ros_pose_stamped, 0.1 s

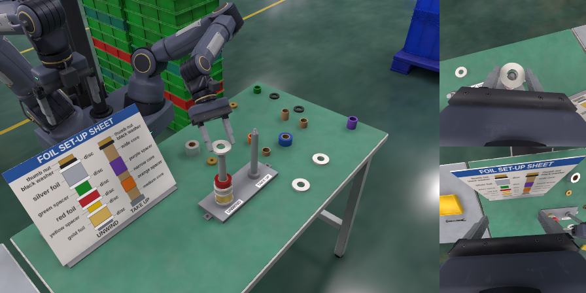R 372 -246 1215, 0 0 -100, 0 100 0, 110. L 585 30 1043, 65 -27 -71, -38 -93 0, 55. Base. Camera 1154 -540 1699, -55 54 -64, 73 68 -4
right_pose: {position: {x: 0.3716, y: -0.2459, z: 1.2146}, orientation: {x: -0.001, y: -1.000, z: -0.001, w: 0.000}}
right_gripper: {position: 0.1100}
left_pose: {position: {x: 0.5854, y: 0.0303, z: 1.0429}, orientation: {x: 0.907, y: -0.178, z: 0.375, w: 0.076}}
left_gripper: {position: 0.0552}
base: {forward: 0.0000, left: 0.0000, turn_left: 0.000}

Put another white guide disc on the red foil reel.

right_pose: {position: {x: 0.3716, y: -0.2459, z: 1.2146}, orientation: {x: -0.001, y: -1.000, z: 0.000, w: 0.000}}
left_pose: {position: {x: 0.5870, y: 0.0294, z: 1.0391}, orientation: {x: 0.907, y: -0.178, z: 0.375, w: 0.076}}
left_gripper: {position: 0.0494}
base: {forward: 0.0001, left: 0.0000, turn_left: 0.000}
